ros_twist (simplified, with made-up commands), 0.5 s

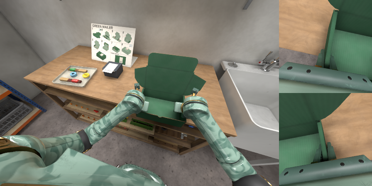R 504 -130 824, 52 -5 -85, 5 -99 9, 14. L 455 110 822, 48 3 -88, 2 -100 -3, 9. Base. Head 17 50. Camera 168 23 1297, 62 19 -77, 29 -96 0

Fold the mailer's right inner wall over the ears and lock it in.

right_twist: {linear: {x: -0.005, y: 0.006, z: 0.026}, angular: {x: 0.13, y: 0.00, z: 0.01}}
right_gripper: {position: 0.006}
left_twist: {linear: {x: 0.000, y: 0.003, z: 0.015}, angular: {x: 0.05, y: -0.01, z: 0.00}}
left_gripper: {position: 0.040}
cmd_vel: {linear: {x: 0.000, y: 0.000}, angular: {z: 0.000}}
head: {pan: 0.00, tilt: 0.00}
